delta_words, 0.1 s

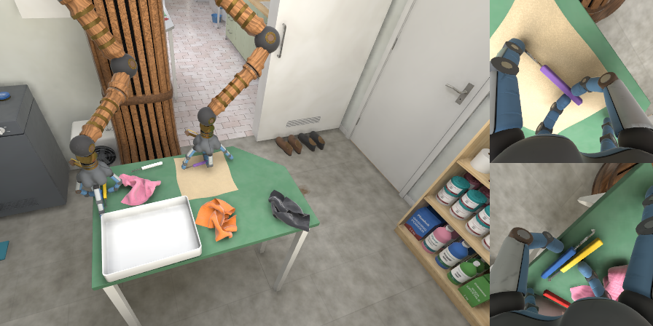R -538 1019 771, 0 100 0, 93 0 37, 46, tips 0 -33 162, 146 0 158, 0 33 162, -146 0 158. L -98 1001 990, 0 100 0, -34 0 94, 9, tips 0 13 163, 116 0 177, 0 -15 163, -129 0 171. Base. Camera 1860, 7 70 71, 100 -9 0

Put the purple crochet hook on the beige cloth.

R right 1 down 1 open 1t500500500i500500500m500500500r500500500 L down 2 tipaway 0 close 9t500496497i500500500m500507496r500500500 B500500500
